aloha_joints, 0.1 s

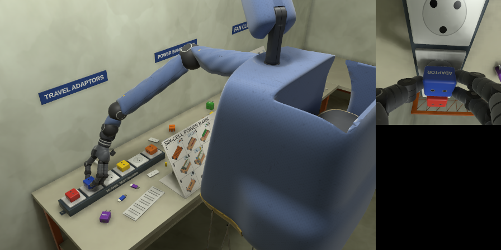R joints 85 10 -118 79 -29 11 -16, 799 232 92, -2 56 -83, -100 0 2, 43, tips 0 -32 176, 15 33 178, -15 33 178. Torso joints 918. Base. Camera -350 746 1134, 59 -61 -54, -72 -69 -1
[1.478, 0.171, -2.061, 1.385, -0.499, 0.194, -0.274, 0.28, 0.000, -0.032, 0.176, 0.015, 0.033, 0.178, -0.015, 0.033, 0.178, 0.918, 0.000, 0.000, 0.000]

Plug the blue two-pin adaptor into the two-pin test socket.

[1.467, 0.165, -2.069, 1.372, -0.490, 0.195, -0.279, 0.19, 0.000, 0.005, 0.159, 0.015, 0.000, 0.166, -0.015, 0.000, 0.166, 0.917, 0.000, 0.000, 0.000]
